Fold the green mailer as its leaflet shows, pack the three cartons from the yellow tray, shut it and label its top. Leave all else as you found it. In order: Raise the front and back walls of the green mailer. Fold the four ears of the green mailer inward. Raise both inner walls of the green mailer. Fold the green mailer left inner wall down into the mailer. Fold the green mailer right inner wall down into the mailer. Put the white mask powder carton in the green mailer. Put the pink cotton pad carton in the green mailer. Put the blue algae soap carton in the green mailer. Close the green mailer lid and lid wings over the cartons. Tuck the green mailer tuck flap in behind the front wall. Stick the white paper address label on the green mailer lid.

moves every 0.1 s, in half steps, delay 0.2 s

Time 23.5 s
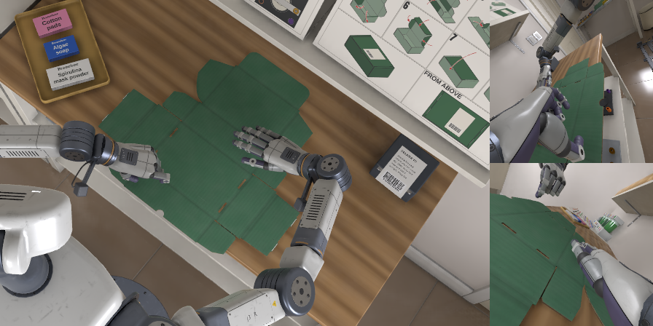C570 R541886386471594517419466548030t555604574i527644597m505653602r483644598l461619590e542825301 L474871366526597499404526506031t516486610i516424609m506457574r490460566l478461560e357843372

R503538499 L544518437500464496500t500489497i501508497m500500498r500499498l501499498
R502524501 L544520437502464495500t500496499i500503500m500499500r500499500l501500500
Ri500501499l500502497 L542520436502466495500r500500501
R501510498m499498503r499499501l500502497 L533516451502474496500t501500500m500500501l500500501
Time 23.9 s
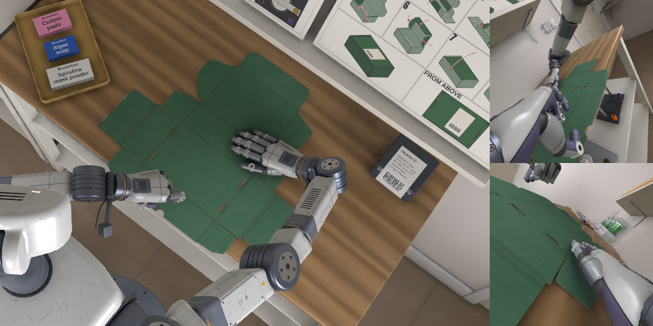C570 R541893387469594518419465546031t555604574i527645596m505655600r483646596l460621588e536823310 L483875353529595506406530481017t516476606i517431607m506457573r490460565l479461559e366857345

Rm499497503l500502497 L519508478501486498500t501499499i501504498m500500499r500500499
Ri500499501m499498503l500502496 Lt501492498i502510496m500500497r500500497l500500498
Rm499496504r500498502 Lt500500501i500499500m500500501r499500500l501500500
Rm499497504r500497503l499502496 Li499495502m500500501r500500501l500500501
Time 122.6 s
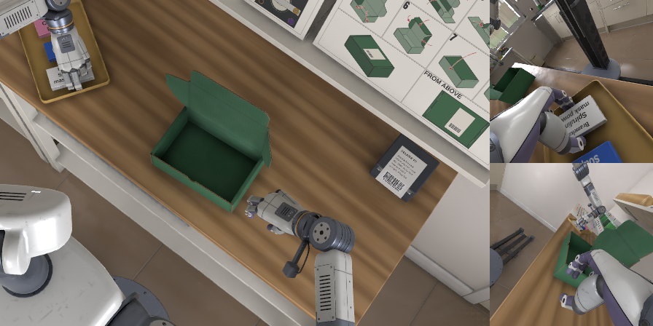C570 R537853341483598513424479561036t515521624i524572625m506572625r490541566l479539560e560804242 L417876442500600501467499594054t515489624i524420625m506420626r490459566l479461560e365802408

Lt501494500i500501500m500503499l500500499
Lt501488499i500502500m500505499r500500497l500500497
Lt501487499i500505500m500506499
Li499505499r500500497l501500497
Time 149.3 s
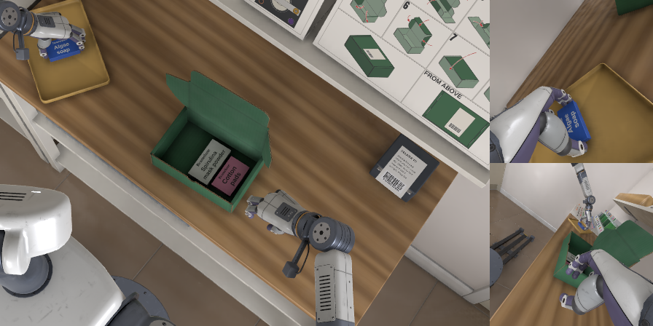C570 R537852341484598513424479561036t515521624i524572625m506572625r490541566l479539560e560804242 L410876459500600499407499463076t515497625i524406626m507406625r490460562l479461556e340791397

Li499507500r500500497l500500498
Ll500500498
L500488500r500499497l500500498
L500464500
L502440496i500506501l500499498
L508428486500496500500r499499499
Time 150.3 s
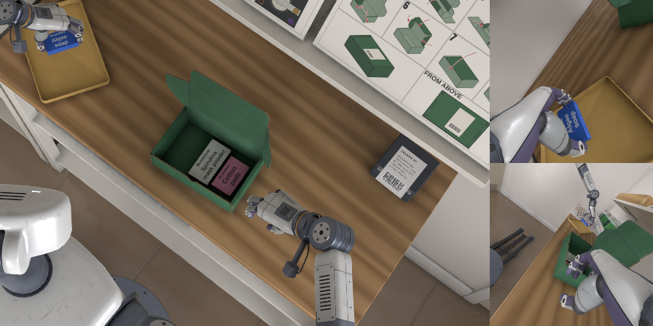C570 R536852341484598513424479561036t515521624i524572625m506572625r490541566l479539560e560804242 L414861455499600500409499460076t515497624i524407626m507407625r490459557l479460552e335785394

L579480402498474499500
L582480401500472500500
L584480402500472500500
L583480404500472500500e552526536
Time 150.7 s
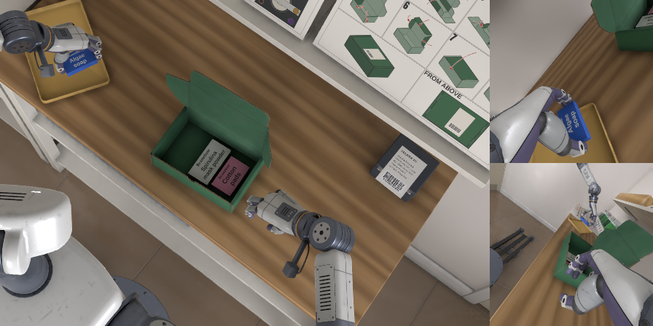C570 R537852341483598513424479561036t515521624i524572625m506572625r490541566l479539560e560804242 L430856435500600499417499445075t515497624i524407626m507407625r490458556l478459551e336785395

L583482404498474499500e568530544
L585482404498474499500
L589484411500476500500
L595488422500478500500
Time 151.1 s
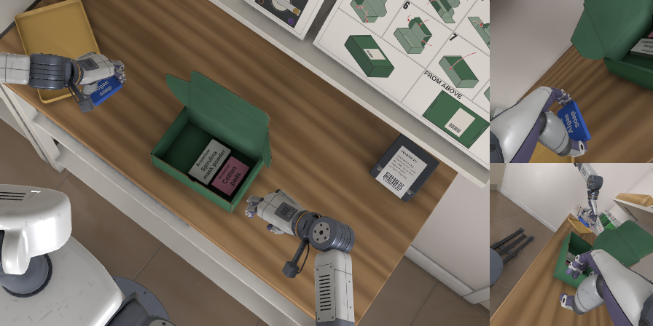C570 R537852341484598513424479561036t515521624i524572625m506572625r490541566l479539560e560804242 L447852415500600499429499430075t515497624i524407626m507407625r490458556l478459551e349792403

L602496434500482500500
L609500444500484500500e652544527
L607504452500486500500e650534513
L605508457500488500500e639530499
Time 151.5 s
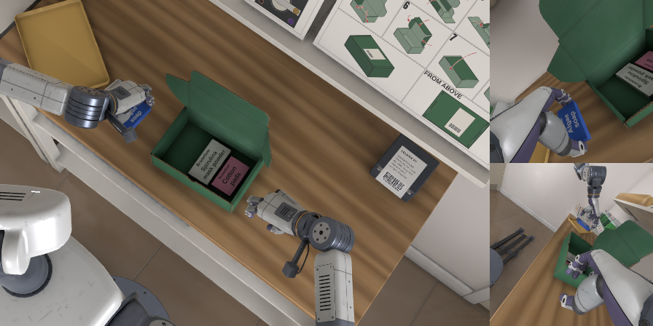C570 R537852341484598513424479561036t515521624i524572625m506572625r490541566l479539560e560804242 L467850400500600499440500420075t515497624i524407626m507407625r490458556l478459551e378803411

L598514463500492500500e622528487
L593522470e605522482
L568520480
L535510491
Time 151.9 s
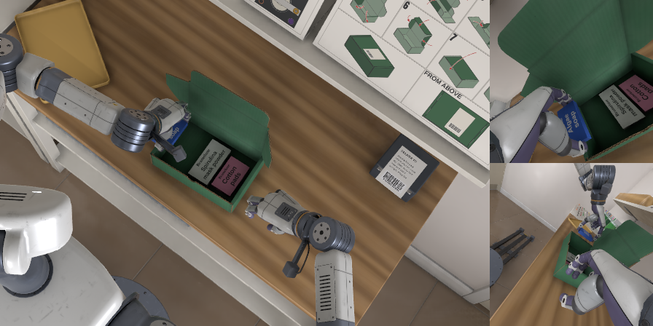C570 R537852341484598513424479561036t515521624i524572625m506572625r490541566l479539560e560804242 L489852391500600499446499416075t515497624i524407626m507407625r490458556l478459551e404809410

L507502499
hold
hold
hold
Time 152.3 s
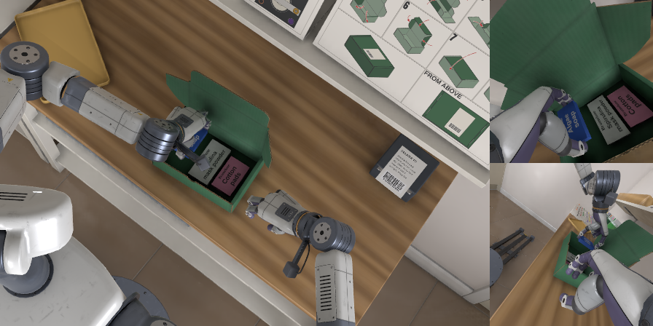C570 R537853341483598513424479561036t515521624i524572625m506572625r490541566l479539560e560804242 L496854389500600499446499416075t515497624i524407626m507407625r490458556l478459551e408810408

R479506532496496494500e506510540 L502534501
R455514565492492490500e509524583 L503570503
R442516584489490486500 L502588505
R447520579490492484500 L499582506
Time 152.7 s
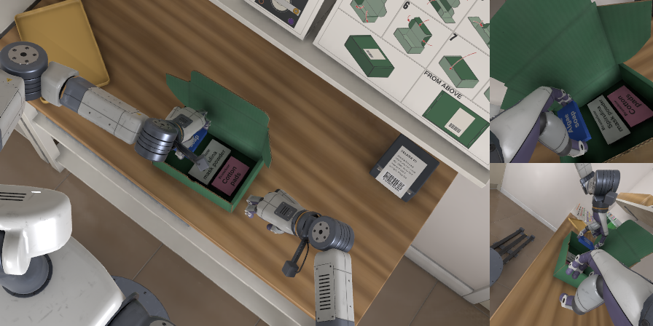C570 R534853345486598511422482560036t515521624i524572625m506572625r490541566l479539560e561807250 L496859389500600499446500416075t515497624i524407626m507407625r490458556l478459551e407813407

R461530557492494488500 L499562502
R476542533494496493500 L499542497
R490556513 L501518498
R496558505 L501506498
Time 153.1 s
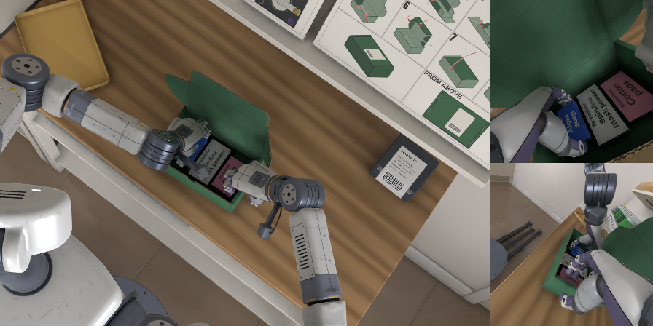C570 R524859359494600503418493557036t515521624i524572625m506572625r490541566l479539560e560812267 L496874390500600499446499416075t515497624i524407626m507407625r490458556l478459551e406819404

R500540500
R500514500
hold
hold
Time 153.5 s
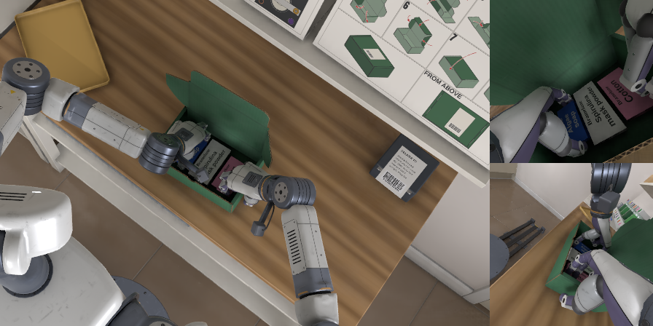C570 R524868360495600503418494557036t515521624i524572625m506572625r490541566l479539560e558815268 L496876390500600499446500416075t515497624i524407626m507407625r490458556l478459551e406819404

hold
hold
R498498499
R497496497
hold
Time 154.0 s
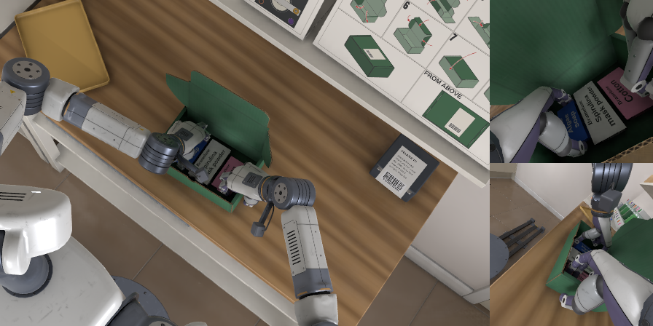C570 R524868360495600503418494557036t515521624i524572625m506572625r490541566l479539560e558815267 L496876390500600499446500416075t515497624i524407626m507407625r490458556l478459551e406819404

hold
hold
Rt500505500i500496500m500495500 Lt500492500i500504500m500504500r500499500
Lt500498500i500501500m500501500r500499500
Ri500496500m500495500 Lt500501500i500498500m500498500r500501500
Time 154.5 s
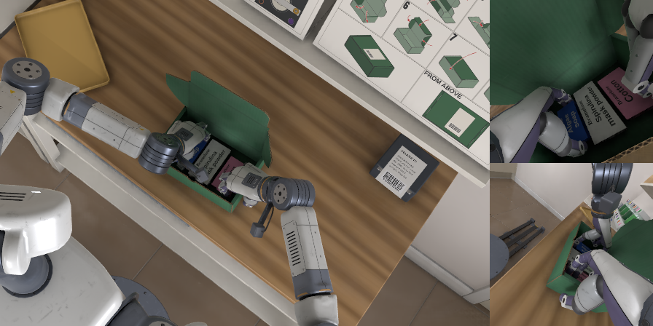C570 R523868360495600503418494557036t515521624i524572625m506572625r490541566l479539560e558815267 L496876390500600499446500416076t515497624i524407626m507407625r490458556l478459551e406819404

Rt500504500i500496500m500495500 Lt500503500i500496500m500496500r500501500
Rt500504500m500495500 Lt500508500i500494500m500493500r500501501l500500501
Rt500504500i500496500m500495500 Lm500495500r500501504l500501501
Rt500504500i500496500m500495500 Li500499500m500498500l501502505
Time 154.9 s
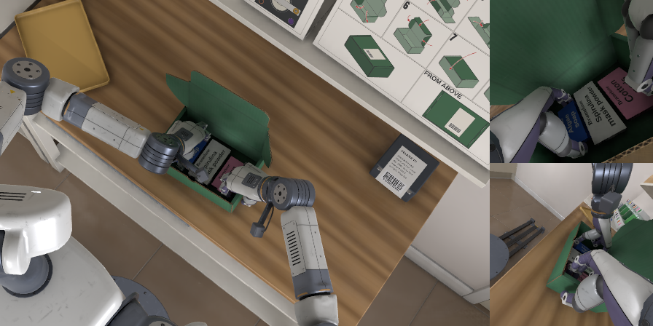C570 R523868360495600503418494557024t515527624i524566625m506565625r490541566l479539560e558815267 L496876390500600499446500416082t515500624i524403625m507403625r490458556l478459551e406819404

Rt500504500i500496500m500495500 Lr500501507l501501504
Rt499504500i500496500m500495500
Rt499504500i500496500m500495500 Lr500500504l500499503
Rt500504500i500496500m500495500 Lr500500502l500500503
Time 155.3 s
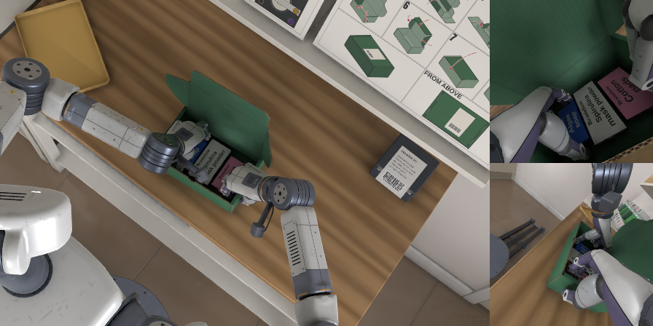C570 R523868360495600503418494557013t516532624i524562625m506559625r490541566l479539560e558815267 L496876390500600499446500416091t515507624i524401625m507400626r490460563l479460555e406819404

Rt500499500i500496501m500499500 Ll500500502
Ri500496500m500500499 Ll500500502
Ri500494500 Ll500500501
Rt500504499i499497499m500498499
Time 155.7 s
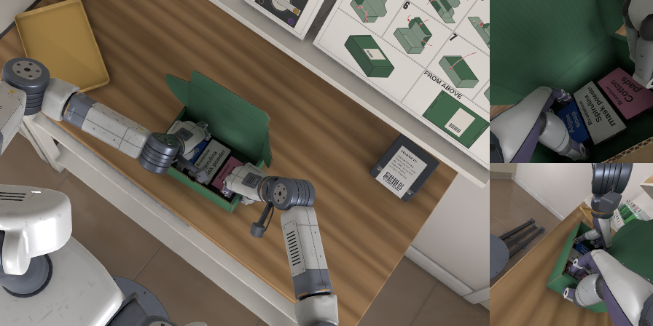C570 R523868360495600503418494557009t515533625i524557626m506556626r490541566l479539560e558815267 L496876390500600499446500416091t515507624i524401625m507400626r490460566l478460558e406819404

Rt501515496i498494497m500493497r500500499l500500499 Ll500501501
Rt502525491i497490495m499488495r500500497l501500497
Rt503529488i497487494m499487493
Rm499487493r500500497l501501497 Ll501500500
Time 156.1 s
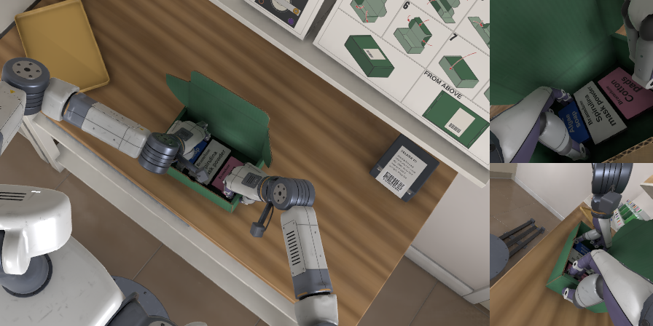C570 R523868360495600503418494557005t515534624i524554625m506555625r490541565l478539559e558815267 L496876390500600499446500416091t515507624i524401625m507400626r490460566l478461559e406819404

Rm499486493r500500497l501500497
Rl500500498 L500492500
Rr500500497l500500498 L500468500e505482509
L500440500e507470514
